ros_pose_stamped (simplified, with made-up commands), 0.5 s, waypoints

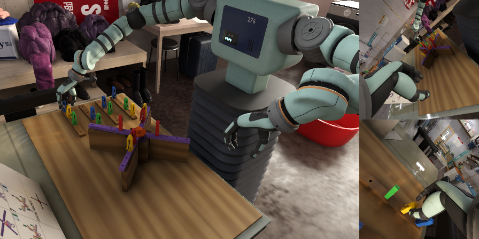R 552 -435 87, 0 0 -100, 100 -2 0, 15, tips 12 20 105, 13 58 105, 5 37 62. L 417 336 341, 0 -1 -100, -34 94 -1, 31, tips 12 -18 104, 18 -61 105, 4 -62 105. Base. Camera 831 577 703, -56 -62 -55, -78 62 9
right_pose: {position: {x: 0.5521, y: -0.4347, z: 0.0871}, orientation: {x: -0.714, y: -0.700, z: 0.001, w: 0.001}}
right_gripper: {position: 0.0147}
right_thumb: {thumb_x: 0.0124, thumb_y: 0.0203, thumb_z: 0.1049}
right_index: {index_x: 0.0129, index_y: 0.0585, index_z: 0.1054}
right_middle: {middle_x: 0.0053, middle_y: 0.0366, middle_z: 0.0621}
left_pose: {position: {x: 0.4168, y: 0.3360, z: 0.3408}, orientation: {x: 0.172, y: -0.985, z: 0.003, w: 0.003}}
left_gripper: {position: 0.0308}
left_thumb: {thumb_x: 0.0121, thumb_y: -0.0177, thumb_z: 0.1044}
left_index: {index_x: 0.0181, index_y: -0.0608, index_z: 0.1051}
left_middle: {middle_x: 0.0036, middle_y: -0.0616, middle_z: 0.1050}
base: {forward: 0.0000, left: 0.0000, turn_left: 0.000}

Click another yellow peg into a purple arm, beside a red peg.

right_pose: {position: {x: 0.5523, y: -0.4347, z: 0.0714}, orientation: {x: -0.714, y: -0.700, z: 0.000, w: 0.000}}
right_gripper: {position: 0.0000}
right_thumb: {thumb_x: 0.0126, thumb_y: 0.0312, thumb_z: 0.1049}
right_index: {index_x: 0.0130, index_y: 0.0485, index_z: 0.1055}
right_middle: {middle_x: 0.0052, middle_y: 0.0359, middle_z: 0.0619}
left_pose: {position: {x: 0.4168, y: 0.3361, z: 0.3408}, orientation: {x: 0.179, y: -0.984, z: 0.001, w: 0.000}}
left_thumb: {thumb_x: 0.0122, thumb_y: -0.0175, thumb_z: 0.1045}
left_index: {index_x: 0.0181, index_y: -0.0601, index_z: 0.1051}
left_middle: {middle_x: 0.0036, middle_y: -0.0617, middle_z: 0.1050}
base: {forward: 0.0000, left: 0.0000, turn_left: 0.001}
